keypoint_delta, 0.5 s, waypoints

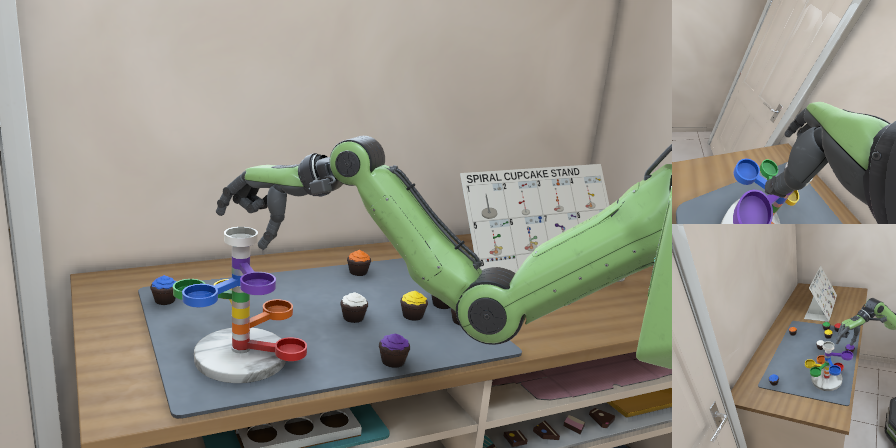R -131 371 1016, -44 89 10, -79 -44 42, 51, tips 15 2 124, 15 92 125, 6 44 74, -10 40 66. Base. Camera 671, 2 34 94, 100 -5 0

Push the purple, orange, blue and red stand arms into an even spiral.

R576597518534503512537521514t500500500i500500500r500500500 B500500500
